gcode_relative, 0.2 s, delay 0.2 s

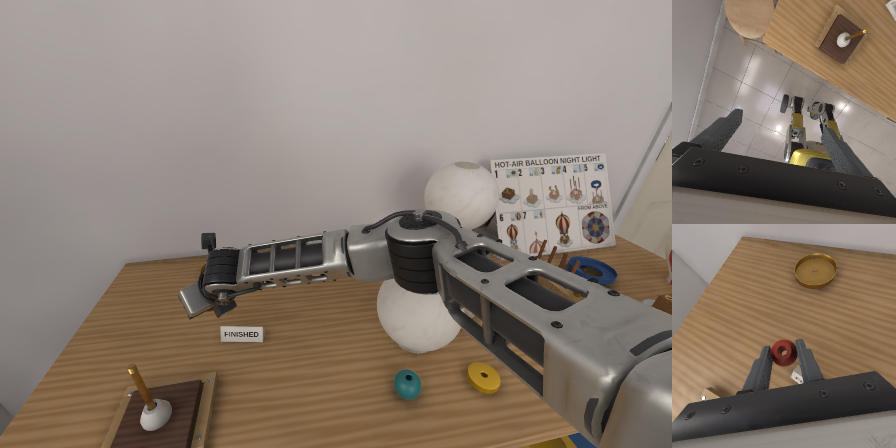R 644 -6 88, 63 21 -74, 31 -95 0, 33. L 284 259 358, 0 0 -100, 0 -100 0, 110. Base. Camera 122 -40 518, 79 -39 -48, -44 -90 0

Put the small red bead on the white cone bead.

T1 G91 G1 X-34.2 Y22.4 Z25.5 A0.1 B-0.2 C6.0 S23.2
